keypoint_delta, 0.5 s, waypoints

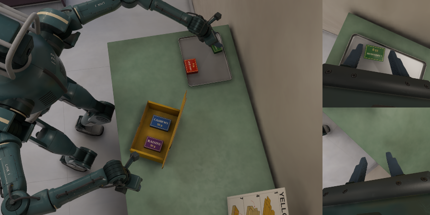R -132 1250 186, 16 99 -5, 94 -17 -30, 45. L 236 1337 872, 54 82 19, 34 0 -94, 61. Base. Camera 2215, -2 93 37, 100 2 0

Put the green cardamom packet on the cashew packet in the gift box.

R500500500 L505504500503498502502498501
